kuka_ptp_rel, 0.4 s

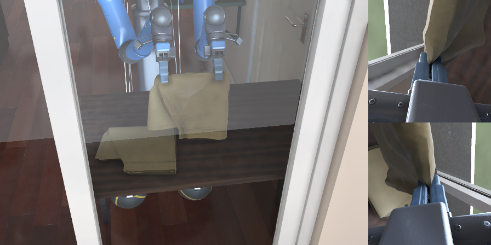R joints -28 27 114 -20 -107 -70, 592 -23 293, 60 -4 -80, 80 -5 60, 8. L joints -5 23 121 -1 -107 -89, 604 171 292, 60 -4 -80, -80 5 -60, 8. Torso joints 670. Base. Camera 1903 -175 1037, -81 14 -58, 17 99 0

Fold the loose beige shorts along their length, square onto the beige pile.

R: PTP_REL {A1 6.18, A2 0.04, A3 -0.56, A4 2.71, A5 2.23, A6 -2.61}
R: GRIP(4.4)
L: PTP_REL {A1 -5.19, A2 3.60, A3 -6.86, A4 -2.25, A5 3.89, A6 2.34}
L: GRIP(5.4)
